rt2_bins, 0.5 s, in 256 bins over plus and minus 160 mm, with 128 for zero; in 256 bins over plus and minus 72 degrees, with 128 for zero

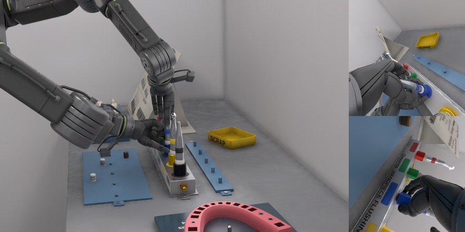R 536 10 56, 79 -41 -46, 46 89 0, 26, tips 13 20 104, 21 59 105, 5 58 105, -8 34 47, -18 34 43. L 540 8 136, 0 0 -100, -22 -97 0, 46, tips 12 -10 105, 18 -68 105, 3 -69 105, -11 -68 102, -23 -70 92. Base. Camera 329 -1433 514, 15 96 -25, 99 -16 -3

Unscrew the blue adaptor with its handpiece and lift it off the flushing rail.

0 128 128 128 128 128 141 220 128 128 128 128 128 128 128 128 128 128 128 128 128 129 127 128 128 139 128 128 127 106 128 128 128 128 128 128 128 128 128 128 128 128 128 128 128 128 128 128
